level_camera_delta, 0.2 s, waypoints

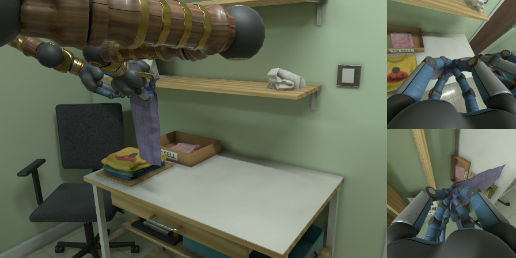R -163 184 1138, 34 52 78, -85 52 2, 3, tips 0 -11 178, 13 2 178, 0 11 178, -10 -1 178. L -240 183 1196, 82 47 32, 54 -82 -19, 2, tips 0 11 177, 11 3 176, -3 -11 176, -12 -1 176. Base. Camera 617, -1 28 96, 100 4 0

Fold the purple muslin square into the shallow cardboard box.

R476506504500500500497t500522485i469499477m501467476r531502477 L476507505500500500498t500481487i473497480m503528479r527501481 B500500500
